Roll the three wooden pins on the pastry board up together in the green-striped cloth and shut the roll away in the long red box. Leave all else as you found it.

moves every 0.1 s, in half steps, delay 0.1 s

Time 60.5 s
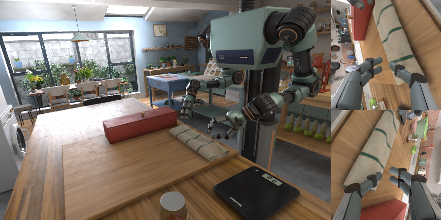C518 R520592481470557424479418447016t500483646i512516646m488516647e609554560 L546592435418556515555583490015t500517646i512484647m488484647e662554466

R439444513519500492500 L500460480506508501500
R421438513523500489500 L501456476506508501500
R409444516527502489500 L500454478506508501500t500504500i500496500m500496500
R402454521531502486500 L500456482504508502500t500512500i500488500m500488500
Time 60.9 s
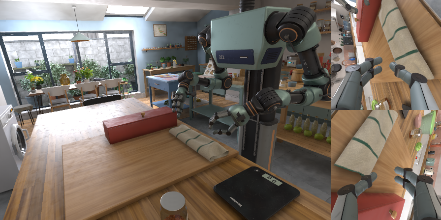C518 R509582484473567431475426437039t500471646i512527647m488527647e589563564 L546585431419555521554584490015t500517646i512484647m488484647e667555449

R400466523533502486500 L500462484504506502500t500514500i500486500m500486500
R396470524533502486500 L500466486504506502500
R400476521533502486500 L502470486504506502500
R406480521531502488500 L503476488m500497500
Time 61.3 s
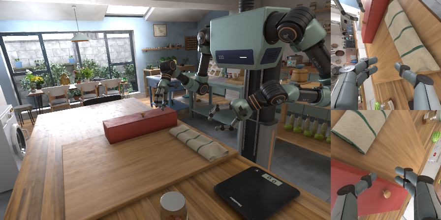C518 R487574489480584449468445423040t500471646i512528646m488528647e551567561 L546576428420553527553584490040t500529646i512472647m488472647e671552426

R413484518527502489500 L503480492502502500500
R437492515521502492500 L504484498502502500500
R461496510514500496500 L504490500
R485498506506500499500
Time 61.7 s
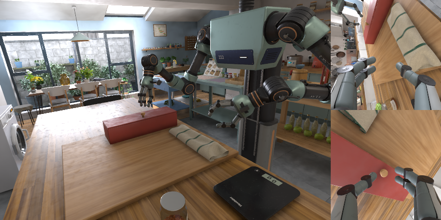C518 R468571493487594467463465414040t500471646i512528646m488528647e529562550 L546572425421553530553584491044t500531646i512470647m488470647e672546413

hold
L502498502500500502500
hold
hold
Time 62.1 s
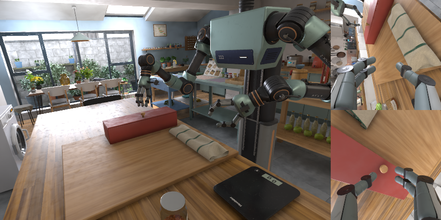C518 R466571493487595470462467413040t500471646i512528646m488528647e528561548 L546572425420552530552585491044t500531646i512470647m488470647e672545411

hold
hold
R502498504 L504498504
hold
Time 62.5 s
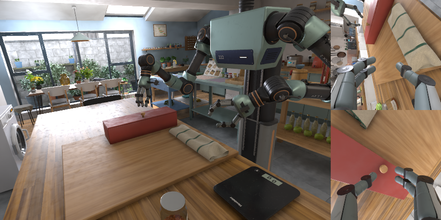C518 R466572493487595470462467413040t500471646i512528646m488528647e528561548 L546572425420552530552585491044t500531646i512470647m488470647e672545411

hold
R502498502
hold
hold
R504500500502502504500
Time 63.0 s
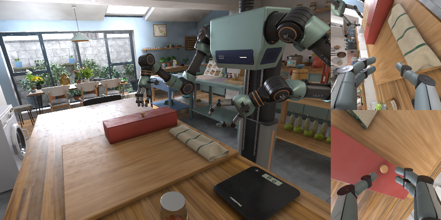C518 R466571493487595470462467413040t500471646i512528646m488528647e528561548 L547572426420552530552585491044t500531646i512470647m488470647e673545411

R504504500507502507500
R507514495513504513500
R507526493520504516500
R505540493523502507500
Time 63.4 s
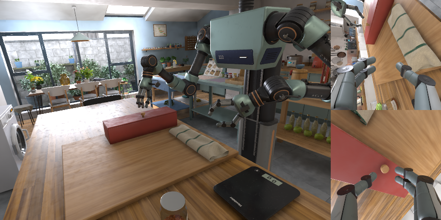C518 R466573493482595475463470412040t500471646i512528646m488528647e532563543 L547572426420552530552585491044t500531646i512470647m488470647e673545411

R501546494522502498500
R498538496515500492500
R498526500509498491500
R500512502
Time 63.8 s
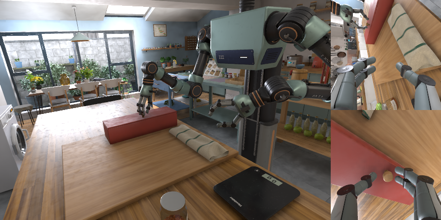C518 R467583492482598490462484409040t500471646i512528646m488528647e538564532 L547572425420552530552585491044t500531646i512470647m488470647e673545411

R502504504
hold
R502498502t500505500i500496500m500495500
Rt500512500i500488500m500487500
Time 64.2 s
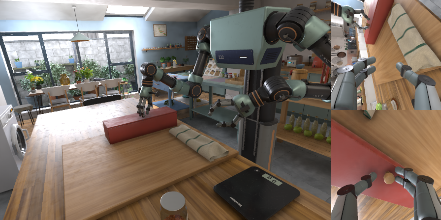C518 R467584492483598491462485409040t500471646i512528646m488528647e537564531 L547572426420552530552585491044t500531646i512470647m488470647e673545411

Rt500512500
Rt500501499i500500499m500499499
Rt500500498i500502499m500498498
Rt500502497i500501498m500496497
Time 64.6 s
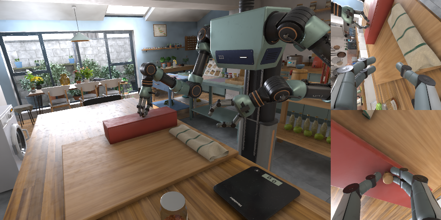C518 R466584491483598491462485409024t500480645i512520646m488522647e537564531 L547572425420552530552585491044t500531646i512470647m488470647e673545411

Ri500498499
Rt500506499i500495499m500492498
hold
hold
Rt500503500i500497500m500493499
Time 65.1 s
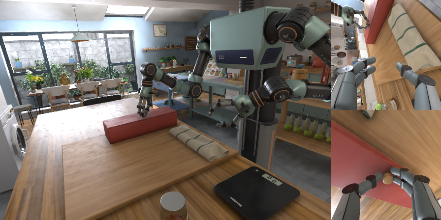C518 R466584492483598491462485409018t500485643i512518645m488521646e537564531 L547572425420552530552585491044t500531646i512470647m488470647e673545411

Rm500492498
Rt500503499i500498500
hold
Rt500503499i500498500m500491498
Rt500502500i500499500m500492498
Rt500499501i500502501m500494499
R500496504t500501500i500502501m500493498
R499490506496500498500t500502499i500501500
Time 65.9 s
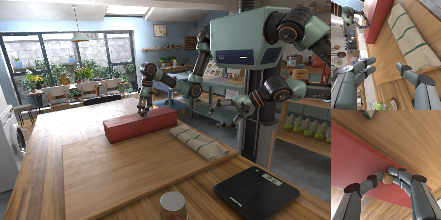C518 R466584492483598491462485409015t500485644i512514645m488521647e537564531 L547572425420552530552585491044t500531646i512470647m488470647e673545411

R497482510488500497500t500503499i500499500m500492498
R492466521477500497500t500504498i500498499m500491497
R487454532469502495500
R482450540465506492500t500505498i500497499m500490497
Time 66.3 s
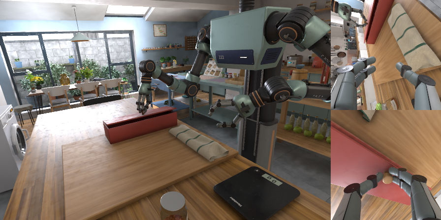C518 R465579494486597480462476411015t500486644i512514645m488520647e533563539 L547572425420552530552585491044t500531646i512470647m488470647e673545411

R481452544465508490500i500498500
R479460549465512490500t500504499
R478466551465516492500
R478474553465518492500
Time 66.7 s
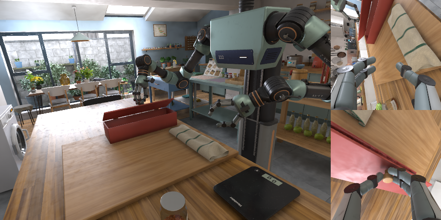C518 R461570502489590457454457422013t500486643i512513645m488520647e523555567 L547572426420552530552585491044t500531646i512470647m488470647e673545411

R480482551465520494500
R478490553465522494500m500489497
R478496553467524494500
R478502555469526491500m500487496
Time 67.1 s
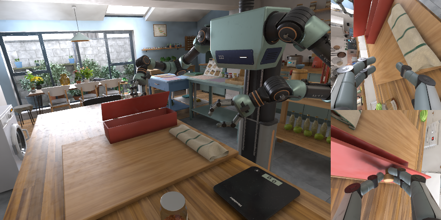C518 R456566512486577438441443443013t500487643i512513645m488521648e524536596 L547572426420552530552585491044t500531646i512470647m488470647e673545411

R480508551471524489500
R479514549474524487500
R481518544478522486500
R486518534485518490500
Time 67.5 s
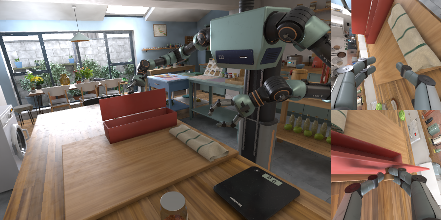C518 R451567521480565426429439466013t500488643i512514645m488522648e526516609 L547572426420552530552585491044t500531646i512470647m488470647e673545411

R493516523491512493500t500501500i500499500m500490497
R499510510496506496500m500497499
Rt500499500i500501500m500501500
Rt500498500i500502501m500502500
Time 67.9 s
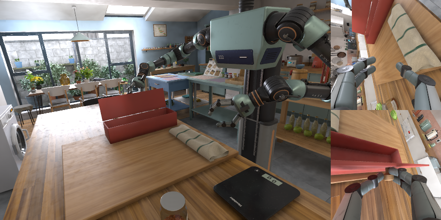C518 R448569526477560424424440476014t500487644i512514644m488522648e526513611 L547572426420552530552585491044t500531646i512470647m488470647e673545411

Rt500496500i500504501m500503500
Rt500495500i500505501m500504500
Rt500490501i500511502m500505499
Rt500491501i500513502m500503498
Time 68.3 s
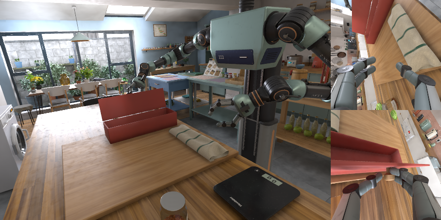C518 R449569526477560424424440475022t500483644i512517644m488526648e527512611 L547572426420552530552585491044t500531646i512470647m488470647e673545411

Rt500492501i500513502m500500498
Rt500495501i500510501m500498499
hold
Ri500503501
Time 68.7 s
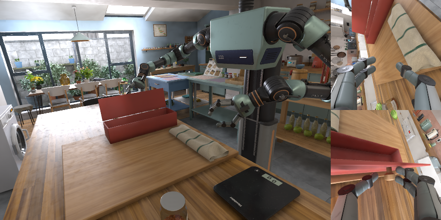C518 R448570525477561424424440475038t500474645i512530646m488527646e527513611 L546572426420552530552585491044t500531646i512470647m488470647e673545411

hold
Ri500499500
Ri500498500
Ri500497500
Ri500496500
R504496500i500496499
R506496497i500496499
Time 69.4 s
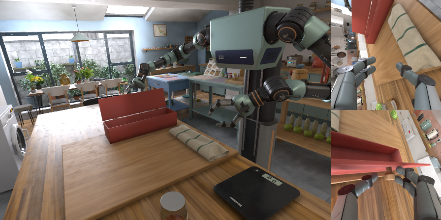C518 R448569525477561424424440475038t500473645i512530647m488526646e527513611 L546572426420552530552585491044t500531646i512470647m488470647e673545411

Ri500496499
R504498500i500497500
hold
Ri500500501
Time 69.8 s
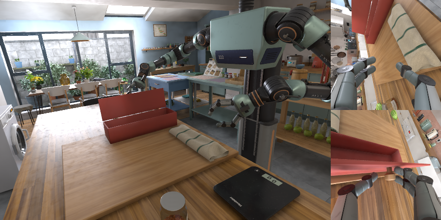C518 R449569525477561424424440475036t500473645i512526646m488527646e527512611 L546572426420552530552585491044t500531646i512470647m488470647e673545411

R502496502498498498500i500501500m500499500
R503492506496496496500
R506484513491492491500i500501500
R507472523486486483500
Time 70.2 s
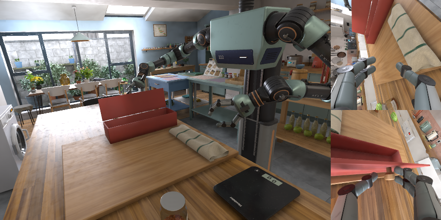C518 R449568526480559422423441475036t500473645i512526646m488526646e526512611 L546572426420552530552585491044t500531646i512470647m488470647e673545411

R509460523489488477500
R512452513501494470500
R513452505515500470500i500499500
R512456497523506473500
